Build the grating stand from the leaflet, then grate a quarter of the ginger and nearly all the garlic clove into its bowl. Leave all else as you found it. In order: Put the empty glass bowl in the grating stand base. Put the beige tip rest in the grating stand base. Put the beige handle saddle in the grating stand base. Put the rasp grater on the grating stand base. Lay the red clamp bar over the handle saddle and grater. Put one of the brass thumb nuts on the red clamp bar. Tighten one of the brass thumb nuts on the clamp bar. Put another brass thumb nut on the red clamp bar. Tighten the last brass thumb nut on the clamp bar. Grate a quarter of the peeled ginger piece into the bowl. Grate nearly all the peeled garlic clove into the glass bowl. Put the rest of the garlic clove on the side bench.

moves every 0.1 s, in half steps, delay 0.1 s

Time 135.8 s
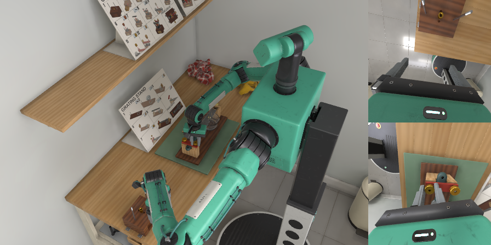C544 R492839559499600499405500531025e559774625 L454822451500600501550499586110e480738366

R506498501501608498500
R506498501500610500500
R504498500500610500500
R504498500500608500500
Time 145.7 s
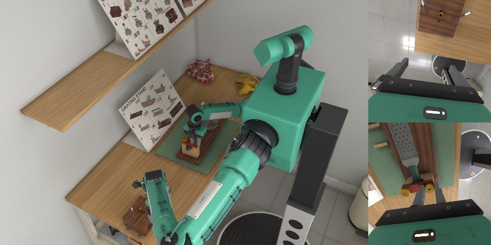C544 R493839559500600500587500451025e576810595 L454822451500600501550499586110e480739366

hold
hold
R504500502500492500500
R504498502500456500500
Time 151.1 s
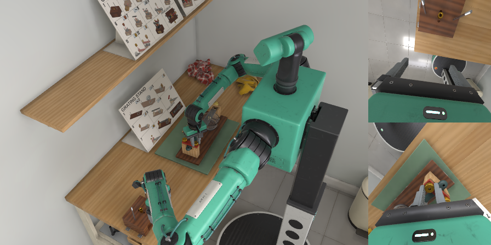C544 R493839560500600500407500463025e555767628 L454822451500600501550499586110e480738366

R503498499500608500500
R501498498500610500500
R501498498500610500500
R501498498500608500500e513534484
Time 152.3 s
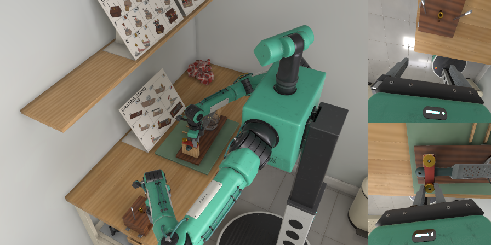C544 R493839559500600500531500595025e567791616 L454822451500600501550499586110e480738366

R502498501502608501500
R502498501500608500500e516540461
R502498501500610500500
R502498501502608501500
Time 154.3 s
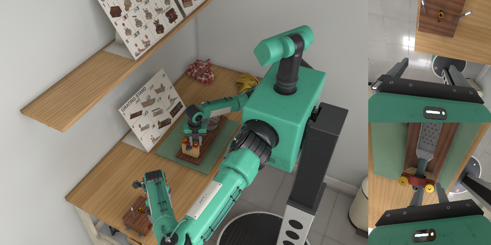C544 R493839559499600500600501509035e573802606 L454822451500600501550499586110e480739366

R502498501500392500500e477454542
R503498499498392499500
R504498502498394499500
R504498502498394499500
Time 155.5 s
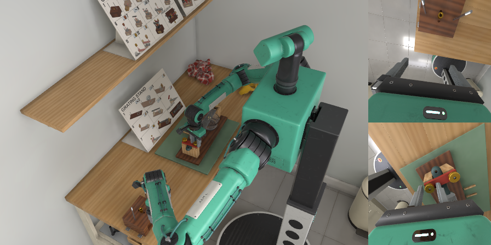C544 R493839559499600500422500563035e560777624 L454822451500600501550499586110e480738366

R502498501500392500500e477460513
R502498501499392502500
R503496499500394500500
R502498501500394500500
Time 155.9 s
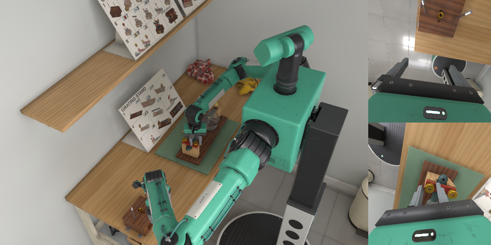C544 R493839559500600500400500499035e556769627 L454822451500600501550499586110e480739366

R503498499500392500500
R502498501498392499500
R502498501497392501500e481462506
R502498501499392502500
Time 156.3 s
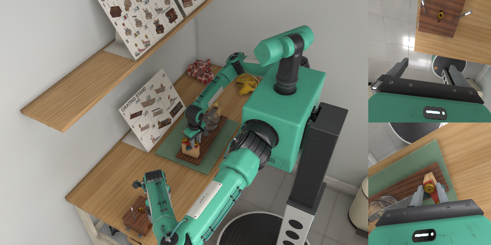C544 R493839559500600500430500429035e553762628 L454822451500600501550499586110e480739366

R504498500500392500500
R503498499500394500500
R502498501500416500500
R504496502500458500500
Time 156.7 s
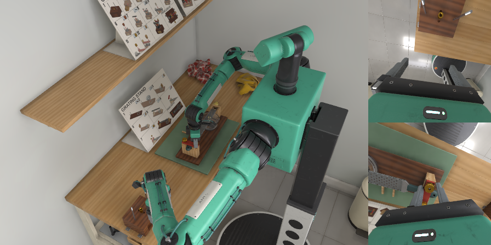C544 R493839559500600500501500400035e549755629 L454822451500600501550499586110e480739366

hold
hold
R503500499500500500494
hold
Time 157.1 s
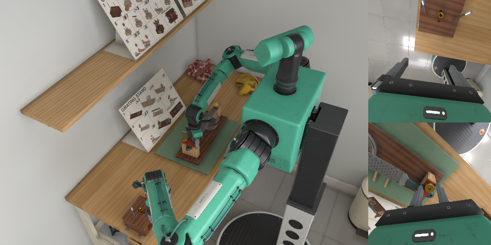C544 R493838559500600500529500404035e548754629 L454822451500600501550499586110e480739366

hold
R504498502499500502494
hold
R504498500500500500494
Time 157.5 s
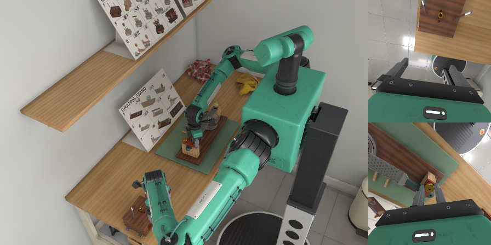C544 R493839559500600500529500404026e548754629 L454822451500600501550499586110e480739366

hold
R503498499500500500494
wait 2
R504498500500544500500
R504498500500588500500
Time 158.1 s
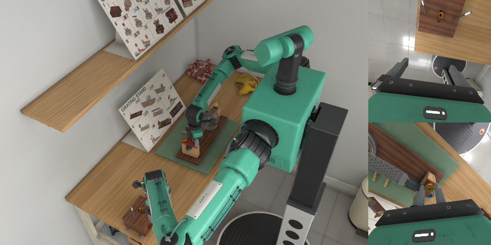C544 R493839559500600500529500404025e548754629 L454822451500600501550499586110e480738366

R504498500500606500500
R504498500500608500500
R504498500500610500500e514528496
R503498499500610500500
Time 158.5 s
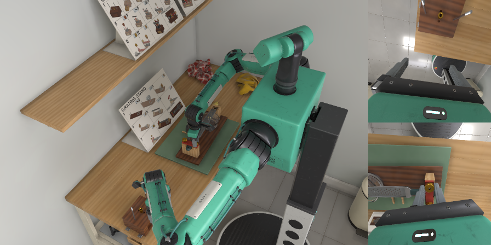C544 R493839559500600500461500408025e552760629 L454822451500600501550499586110e480738366

R503498499500610500500
R503498499500608500500
R503498499500608500500
R503498499500608500500
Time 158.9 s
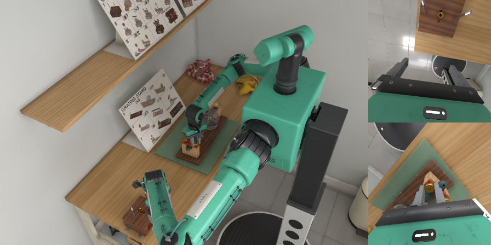C544 R493839560500600500407500462025e555766628 L454822451500600501550499586110e480738366

R503498499500610500500
R503498499500610500500e516532488
R503498499500610500500
R503498499500608500500
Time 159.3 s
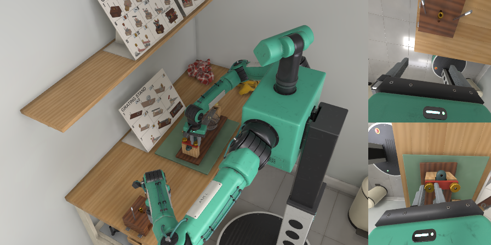C544 R493839559500600500408500539025e559774626 L454822451500600501550499586110e480738366

R503498499500608500500
R503498499500608500500
R503498499499610502500
R502498501501610503500e516536479
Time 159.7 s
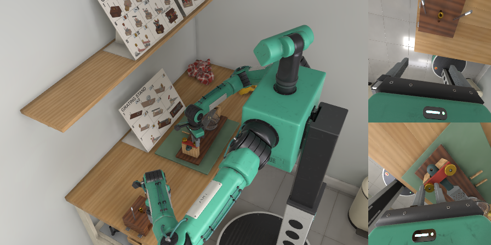C544 R493839559500600500454500589025e563782622 L454822451500600501550499586110e480738366

R502498501502608501500
R502498501500608500500
R502498501500608500500
R502498501500608500500
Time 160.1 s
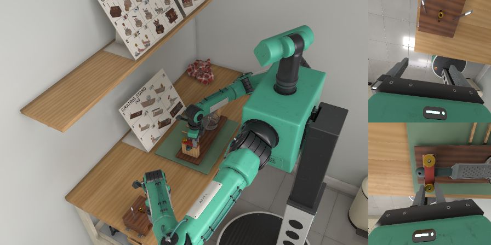C544 R493839559500600500540500592025e567790617 L454822451500600501550499586110e480738366

R502498501502608501500e516536466
R502498501502608501500
R503498499502608501500
R503500499500608500500
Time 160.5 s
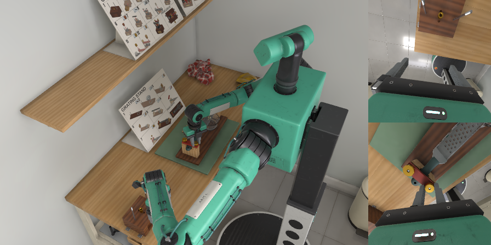C544 R493838559500600500593500536025e571798610 L454822451500600501550499586110e480738366

R503500499499608502500e517540452
R503500499502600501500
R504500500503564499500
R504500500500526500500
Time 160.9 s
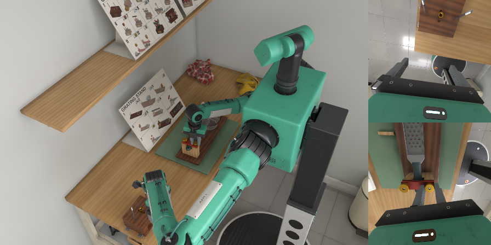C544 R493838559499600499592500462026e575807600 L454822451500600501550499586110e480739366

hold
R504500500500500500500
R504500500500500500510
hold
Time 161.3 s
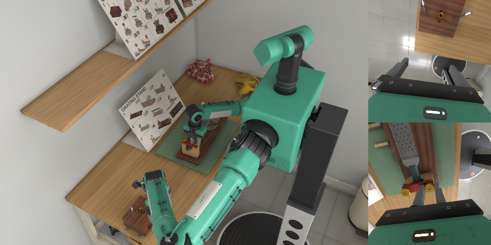C544 R492838559499600499587500451025e575808598 L454822451500600501550499586110e480739366

hold
hold
hold
hold
R502478501
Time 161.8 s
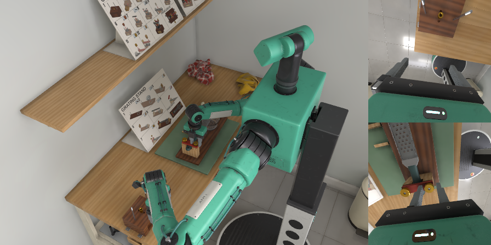C544 R493839559500600499587500451035e576808598 L454822451500600501550499586110e480739366

R503460506500500500515
R514460537499502502500e505486528
R526476573497504501500e535484548
R536488601495506502500e556482557
